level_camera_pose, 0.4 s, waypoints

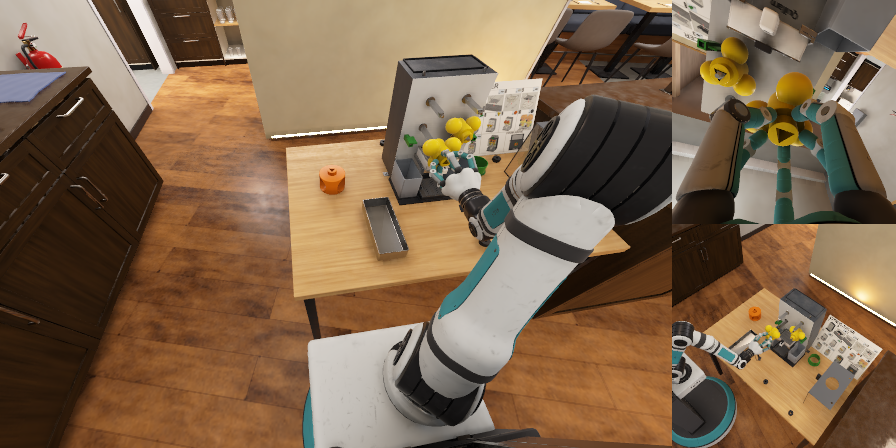R 338 489 633, -15 0 99, -85 -51 -13, 40, tips 0 -28 146, 28 -9 147, 17 22 147, -16 23 147, -28 -10 147. Base. Head -9 52. Camera 724, 0 78 62, 100 0 0
R584622408485500599415449487040t500500500i500500500m500500500r500500500l500500500 B500500500 E500500

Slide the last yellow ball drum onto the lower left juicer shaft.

R582622422484499599415449486025t500523487i466511477m479472477r520471478l534512477
